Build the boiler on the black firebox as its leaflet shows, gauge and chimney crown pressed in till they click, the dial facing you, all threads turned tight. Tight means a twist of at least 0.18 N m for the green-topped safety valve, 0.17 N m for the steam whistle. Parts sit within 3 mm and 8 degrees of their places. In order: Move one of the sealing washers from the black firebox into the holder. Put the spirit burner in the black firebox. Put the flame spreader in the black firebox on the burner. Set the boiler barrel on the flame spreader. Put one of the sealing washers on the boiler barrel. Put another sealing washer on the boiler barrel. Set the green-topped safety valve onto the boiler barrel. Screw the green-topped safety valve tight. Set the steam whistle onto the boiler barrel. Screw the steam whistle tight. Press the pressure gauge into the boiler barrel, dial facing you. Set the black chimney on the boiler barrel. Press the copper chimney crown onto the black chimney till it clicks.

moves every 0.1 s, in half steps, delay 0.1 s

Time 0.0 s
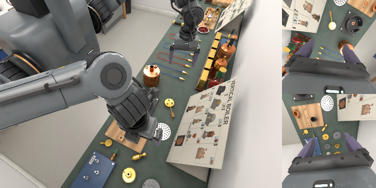C555 R498619288512599505591491459094e419541258 L545626376500599486403503524094e519548455

hold
B496502500
B485506500
B471512500
B459518500
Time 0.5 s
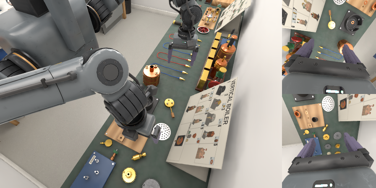C555 R495618291513599505591491459094e417541260 L542626379500599486403503524094e517547457

B451521500
B449522500
B451521499
B458519499
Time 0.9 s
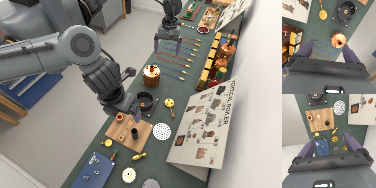C555 R480619310512599505591491459094e404541277 L527626398500599486403503524094e503547474

B469514500
B483507500
hold
hold
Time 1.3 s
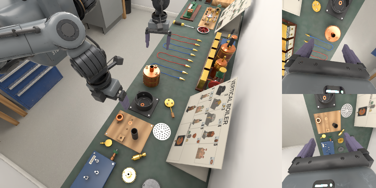C555 R471619320512599505591491459094e393541290 L518626408500599486403503524094e494548486

hold
hold
hold
hold
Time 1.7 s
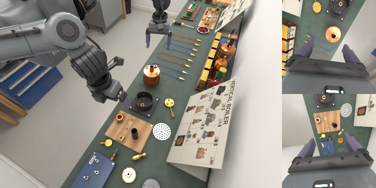C555 R472619319512599505591491459094e394541289 L519626407500599486403503524094e494548486

R505510507500502500500 L506502501496492500500
R510524517500504502460 L514504503490484497500
R517544532500508502460 L528508507482472494500
R524558540500512504460 L537510507475460492500
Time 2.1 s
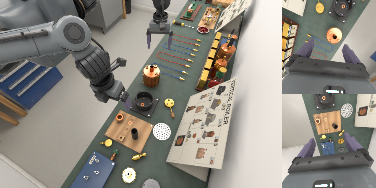C555 R474623322512599505590492457094e396542290 L521627407503598481401506515094e494549488

R528568547500512504500 L545512510471452491500
R531572551500514504500 L549512513469446491500
R531576553500514504460 L551512513467446491500
R531576553498514504460 L551512513467446489500
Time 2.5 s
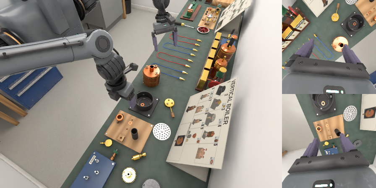C555 R480638332508600503585495447062e410547294 L532629410520591464404511476094e493559502

R529574551498514504473 L551512515467446489500e484540545
R529574551500514504500 L551512515467446491500e484534539
R531574551500514504500 L549510515469450491500
R531574551500514504500 L543510516475456492500
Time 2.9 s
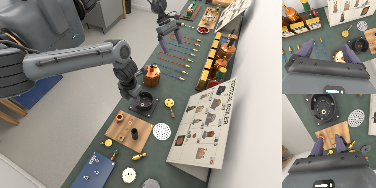C555 R487655344505600502579497439033e425556302 L543632413543579456423506437094e489568512

R531574551500514504500 L531506513480468494500
R529574551500514504500e551546555 L519504508486480495500
R530570549500512502500 L510502503494490497500
R526564545498512502500
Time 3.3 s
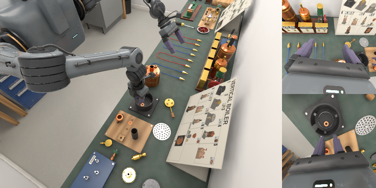C555 R494671355501600501572500431028e438567313 L549633415556571457439500421094e488573516

R519548532500510502500
R512528521
R507512509500502500500
R502504502
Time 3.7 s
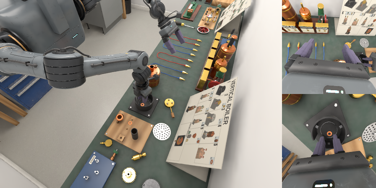C555 R497681361500600500568500427028e444576322 L549633415556571457439500421094e488573515

hold
hold
hold
hold
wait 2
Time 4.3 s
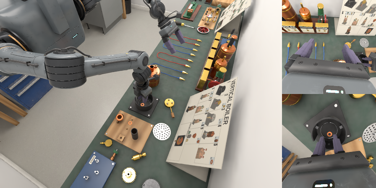C555 R498681361500600500568500426028e445576322 L549633415556571457439500421094e488573515

hold
R502508500
R502520498500500500497
R500536498
R500544500
R500542500
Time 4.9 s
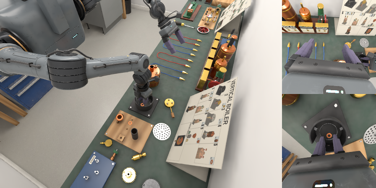C555 R498685361500600500568500426025e445579323 L549633415556571457439500421094e488573515

R500534502
R500522500
R500512500
hold
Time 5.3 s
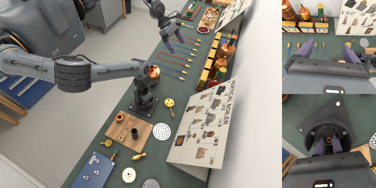C555 R498692361500600500568500426025e446584324 L549633415556571457439500421094e488573515

L500500500
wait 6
R500504500
hold
hold
R500504500500500500475
hold
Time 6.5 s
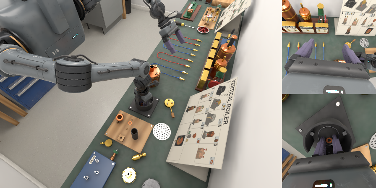C555 R498693361500600500568500426025e446584324 L549633415556571457439500421094e488573515

hold
hold
hold
hold
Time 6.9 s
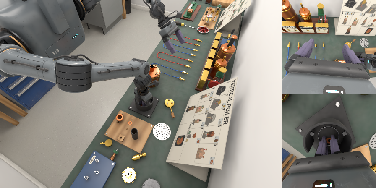C555 R498693362500600500568500426008e446584325 L549633415556571457439500421094e488573515

R498504498
hold
hold
hold
R500500500
hold
hold
hold
R500500500500500500526
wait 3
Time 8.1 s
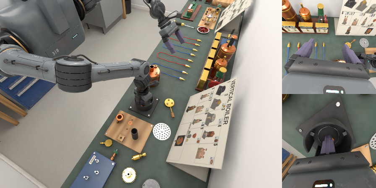C555 R498693361500600500568500426000e446584324 L549633415556571457439500421094e488573515

hold
hold
hold
hold
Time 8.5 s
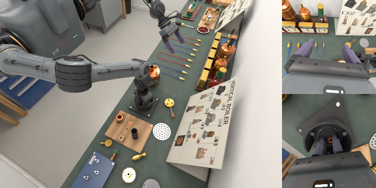C555 R498693362500600500568500426026e446584324 L549633415556571457439500421094e488573515

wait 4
R498502502
hold
hold
R498496500
R498488498
R500474498500498500500
R502464498500496500503
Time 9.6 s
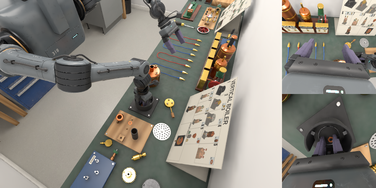C555 R498692362500600500568500426026e446583324 L549633415556571457439500421094e488573515

R502464500500490500500
R502468500500482500500
R502478498500476500500
R502486496500472500500
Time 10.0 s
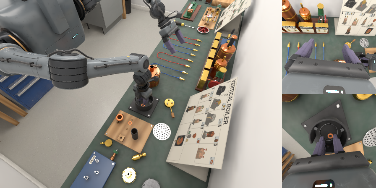C555 R498684361500600500573500432029e445578323 L549633415556571457439500421094e488573515

R500490498500470500500
R500492498500474500500
R500494498500482500500
R500496500500488500500
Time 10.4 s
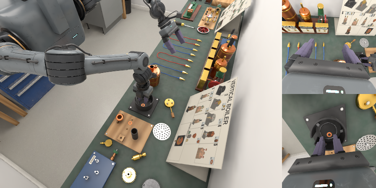C555 R498681361500600500586500449029e445574324 L549633415556571457439500421094e488573515

hold
hold
hold
R500510500
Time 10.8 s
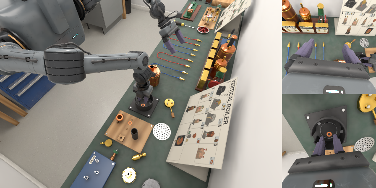C555 R498681361500600500589500454029e445574324 L549633415556571457439500421094e488573515

R500522500
R500534500
R500544500
R500542500
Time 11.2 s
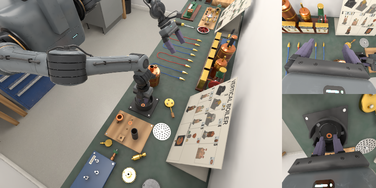C555 R498685361500600500589500453029e446577324 L549633415556571457439500421094e488573515

R500534500
R500522500
R498512500
R500508500
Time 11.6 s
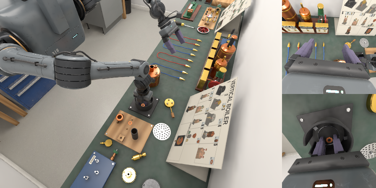C555 R498692361500600500589500453029e447582326 L549633415556571457439500421094e488573515

hold
hold
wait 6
R500508500500500500471
hold
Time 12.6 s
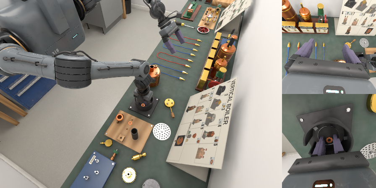C555 R498692361500600500589500453029e447582326 L549633415556571457439500421094e488573515

hold
hold
hold
hold
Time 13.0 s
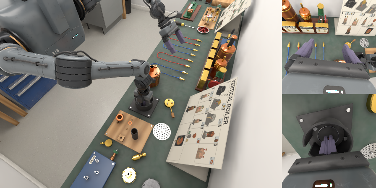C555 R499693361500600500589500454000e447582326 L549633415556571457439500421094e488573515

hold
hold
R500500500
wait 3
R500500500500500500529
hold
hold
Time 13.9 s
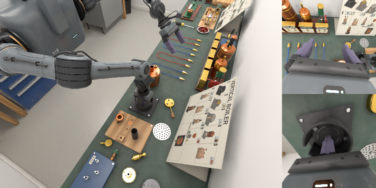C555 R499693361500600500589500454000e447582326 L549633415556571457439500421094e488573515

hold
hold
R500500500
hold
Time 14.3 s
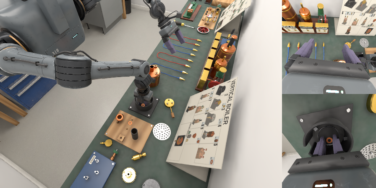C555 R499692361500600500589500454027e447582326 L549633415556571457439500421094e488573515

hold
R500498498
R498490498
R498476500
R500464502
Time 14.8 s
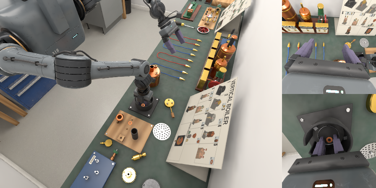C555 R498692361500600500589500454029e447581326 L549633415556571457439500421094e488573515

R502464502
R502468500
R500478498
R500486498
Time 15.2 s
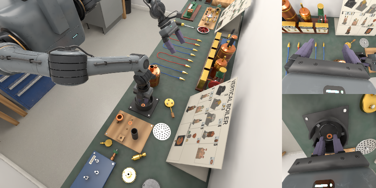C555 R498684361500600500589500454029e446576325 L549633415556571457439500421094e488573515

R500490500
R500492500
R500494500
hold
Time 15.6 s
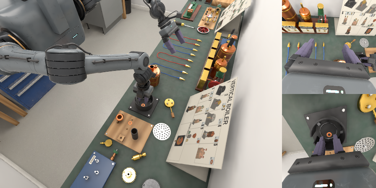C555 R499681361500600500589500453029e445574324 L549633415556571457439500421094e488573515

R500498500
hold
hold
hold
R500510500
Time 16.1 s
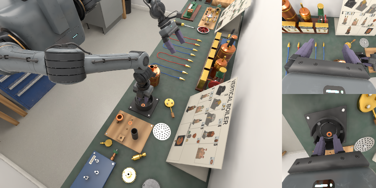C555 R499681361500600500589500453029e445574324 L549633415556571457439500421094e488573515

R500522500
R498536500
R500544500
R500542500
